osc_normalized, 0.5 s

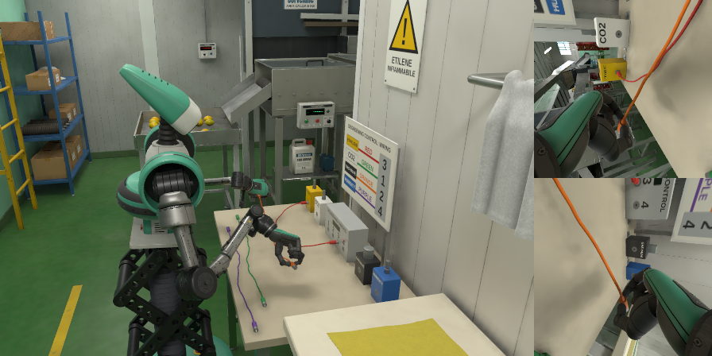R 408 -242 93, 5 -75 -66, 98 16 -10, 3, tips 18 33 106, 18 59 108, 6 44 67, -10 40 60, -21 40 54. L 419 368 93, 9 75 -66, -99 13 1, 3, tips 18 -33 106, 18 -59 108, 6 -43 67, -10 -40 59, -21 -39 54. Base. Camera 52 -1428 879, 21 91 -35, 98 -22 -1

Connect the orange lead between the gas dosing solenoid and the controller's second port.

[0.434, 0.006, 0.223, 0.007, 0.002, 0.732, 1.00, 0.015, 0.070, -0.056, 0.019, -0.057, -0.059, 0.000, 0.006, -0.017, -0.005, 0.010, -0.011, -0.002, 0.007, -0.011, 0.412, -0.500, 0.231, -0.009, 0.009, -0.769, 1.00, 0.011, -0.064, -0.046, 0.014, 0.056, -0.054, 0.000, -0.007, -0.022, -0.005, -0.010, -0.011, -0.003, -0.010, -0.013, 0.000, 0.000, 0.000]
